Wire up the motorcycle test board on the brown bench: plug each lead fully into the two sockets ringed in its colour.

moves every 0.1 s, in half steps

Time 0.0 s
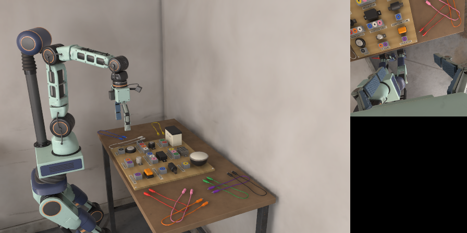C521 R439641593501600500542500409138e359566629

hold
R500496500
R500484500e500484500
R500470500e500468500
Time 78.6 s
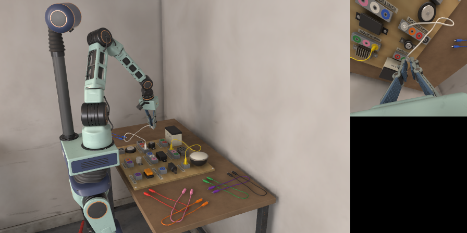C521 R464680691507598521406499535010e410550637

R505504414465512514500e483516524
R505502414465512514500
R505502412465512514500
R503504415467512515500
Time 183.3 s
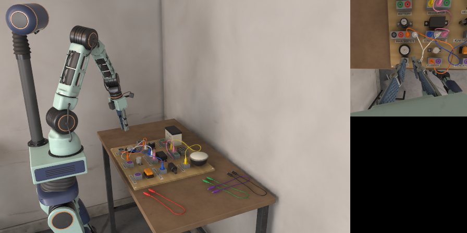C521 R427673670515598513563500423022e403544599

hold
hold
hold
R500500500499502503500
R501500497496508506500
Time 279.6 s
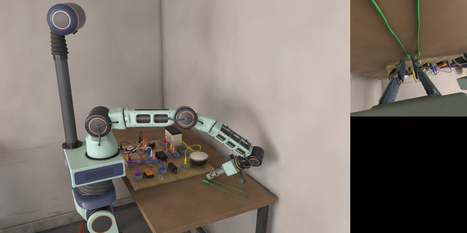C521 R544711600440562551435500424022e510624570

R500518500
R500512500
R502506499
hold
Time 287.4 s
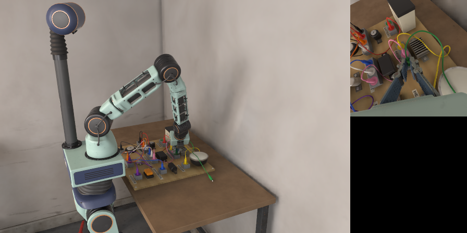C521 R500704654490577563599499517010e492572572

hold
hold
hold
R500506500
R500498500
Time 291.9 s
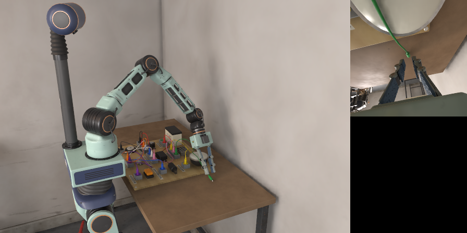C521 R540707605525584453589499546021e465582629

R504528499501500502500
R502526499
R500520500
R498512501
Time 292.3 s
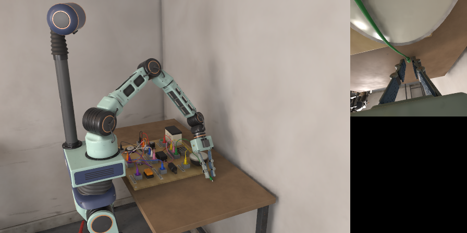C521 R541712605524585453589500546021e468586630

R500508500
hold
hold
R500500500500500500479
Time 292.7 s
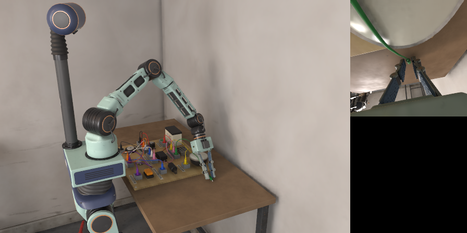C521 R541713605525585453589500546021e468586630

hold
hold
hold
hold
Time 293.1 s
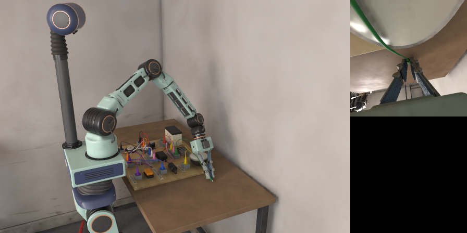C521 R541713605524585453589500546011e468587630

hold
hold
hold
R500486500e491494504
R500470500e489482498
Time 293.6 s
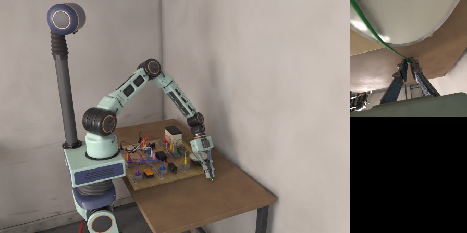C521 R541712605524585453589500546010e467586630

R500448500502502499500
R500430500503506503500
R500416500508514505500
R499414503513522506500
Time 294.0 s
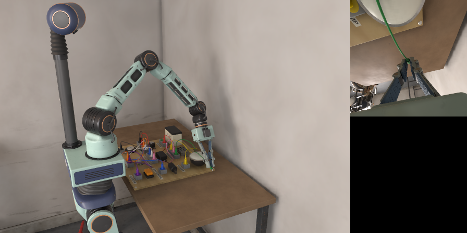C521 R541695605520587456592499539010e465575624

R494412511516524507500
R486412525516524509500
R474414542517524506500
R465416554519526504500e468460474
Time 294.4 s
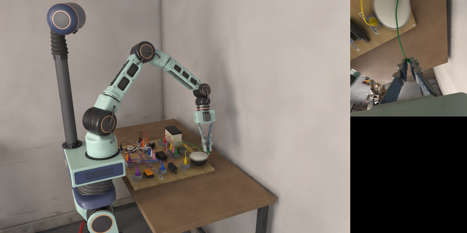C521 R537676612509594466598499522010e463563613

R460428563519526504500
R459444565517524504500
R459464565519524504500
R457478566520526503500
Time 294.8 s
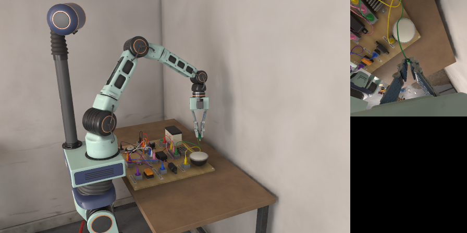C521 R528665626501598478600499503010e456557609

R457490566520526501500
R457498566519524499500
R456502564519524499500
R454502565519526499500
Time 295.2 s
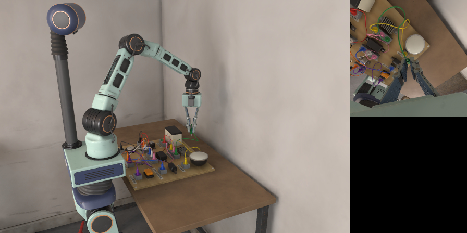C521 R518664640499600493599500484010e452554608

R455500567518526497500e470488501
R455502567517524495500e466486500
R454500565519524495500e466486496
R456500564519524495500
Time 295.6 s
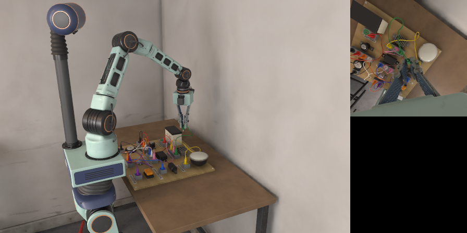C521 R508664655503600507594500465010e445551608

R454500565519524493500
R454502565516524492500
R453502568516524492500
R455500567516524492500
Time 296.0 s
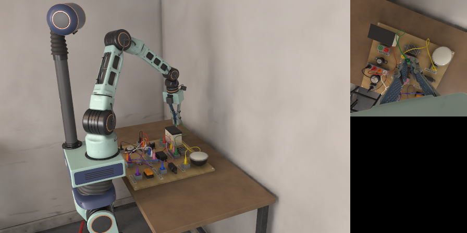C521 R498665670511598518586500448010e437549608

R453500568518526491500
R453504568517524489500
R455512567515524488500
R453524568515524488500
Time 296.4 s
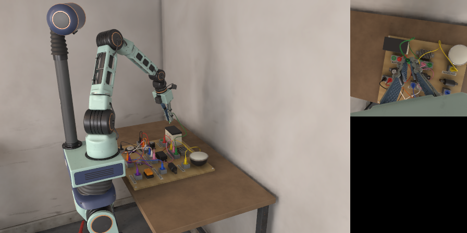C521 R488666685523594526574500433010e427549611

R453542568514524486500
R455558567514526486500
R457572562514526486500
R465578552511524485500
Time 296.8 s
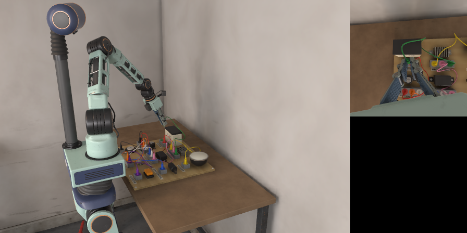C521 R478680699537588529560501420010e413559625

R472578539511524483500
R479574530511524483500
R487562516511522485500
R492548507508520488500
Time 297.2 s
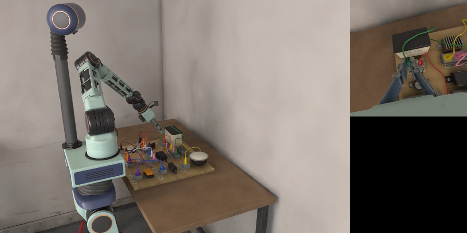C521 R474694704550582527547500412010e393579637

R497530503505512492500
R500518500502506495500
R500510500
hold
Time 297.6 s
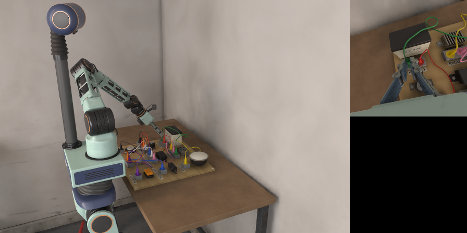C521 R474698705556579526542501409010e386588639

hold
hold
R500502500500500496500
R499504503503500492500
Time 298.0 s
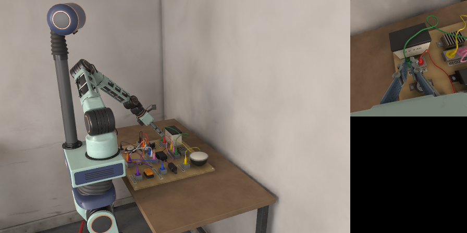C521 R474699705557578527542500409010e385589640

R497508503
R498512501
R500510500
R499506498
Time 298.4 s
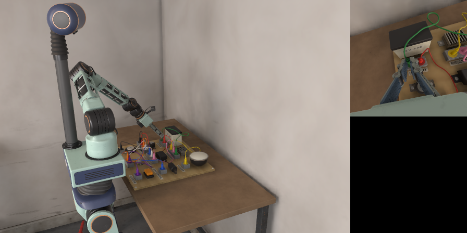C521 R474701705558577527542501409010e383592640

R500504494
R501502487
R502500484
R502500484
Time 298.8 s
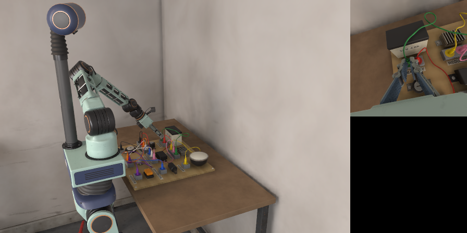C521 R474701702558577527542501409010e383591640

hold
hold
R500500504
R498498511
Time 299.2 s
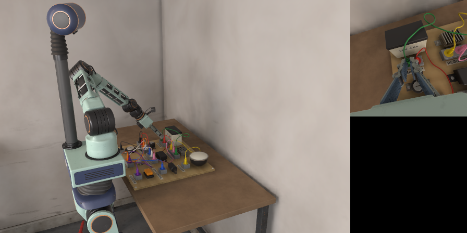C521 R474701702558577527542501409010e383590639

R499496513
R499494509
R499496503
hold
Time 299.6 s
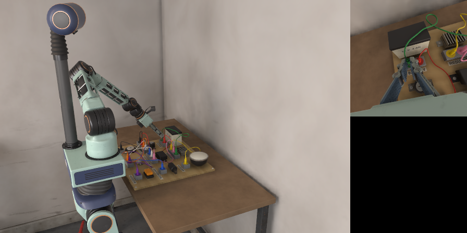C521 R474700704558577527542501409010e383591640

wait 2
R501502502
R501504502
R500504500
R500504500
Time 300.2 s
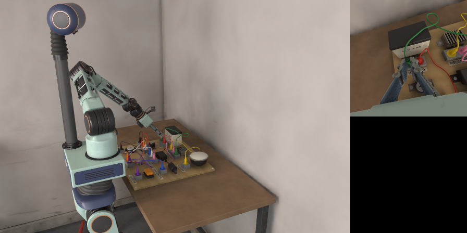C521 R474701704558577527542501409010e383591640

R500508500
R500512500
R500516500
R500518500
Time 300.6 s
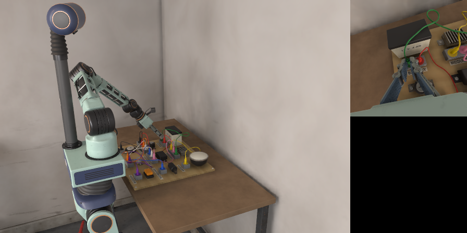C521 R474702704558576528542501409010e383593640

R500524500
R500524500
R500524500
hold
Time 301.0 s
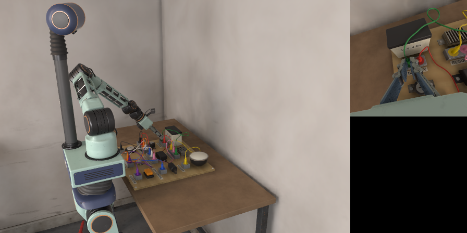C521 R474703704559575528542501409010e382594641

hold
hold
R497524499
R497526499
hold
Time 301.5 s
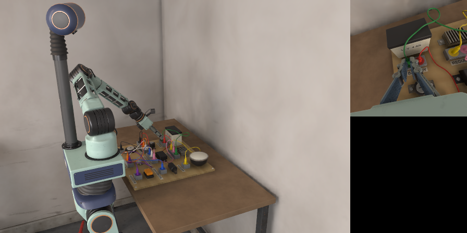C521 R474703704560575528542501409010e382595641

hold
R500514500
R500502500495500504511
R500500500
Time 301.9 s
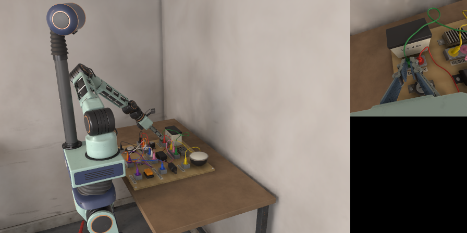C521 R474703704559576527542500409010e382594641

hold
hold
R500498500
R500494500
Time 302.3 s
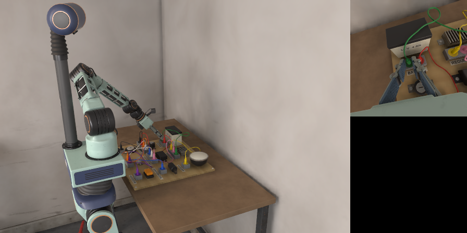C521 R474703704558577527542500409022e383593641

R500488500
hold
hold
R500500500
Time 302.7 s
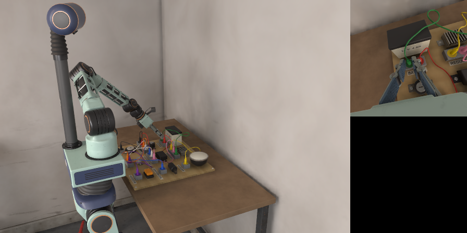C521 R474702704558577527542500409022e383592640

R500500500500500500478
hold
hold
hold
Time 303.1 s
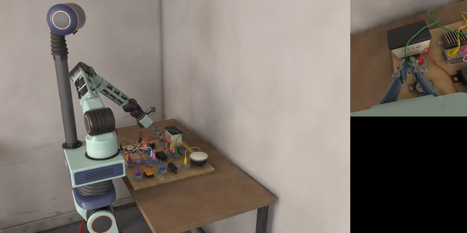C521 R474702704558577527542500409011e383592640

hold
hold
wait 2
R500504500
R500510500
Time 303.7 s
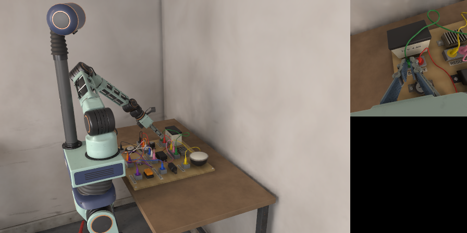C521 R474702704558577527542500409010e383592640

R500516500
R500522500
R500524500
hold
